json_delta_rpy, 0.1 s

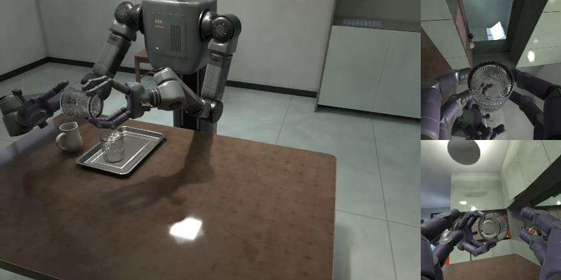R 734 -59 272, 8 83 55, 100 -3 -9, 105, tips 22 -62 176, 22 62 176, -22 62 176, -22 -62 176. L 730 80 278, 82 -56 11, -15 -3 99, 59, tips 22 39 175, 22 -40 175, -22 -42 175, -22 42 176. Camera 1467 781 712, -80 -34 -49, -41 91 2

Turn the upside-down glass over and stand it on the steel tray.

{"right": {"position": {"x": 1.7, "y": 0.8, "z": 0.0}, "rotation": {"roll": 1.1, "pitch": -0.5, "yaw": 0.2}, "grip": 0.69}, "left": {"position": {"x": 2.4, "y": -7.1, "z": 9.5}, "rotation": {"roll": -2.2, "pitch": -0.6, "yaw": -1.3}, "grip": 0.29}}
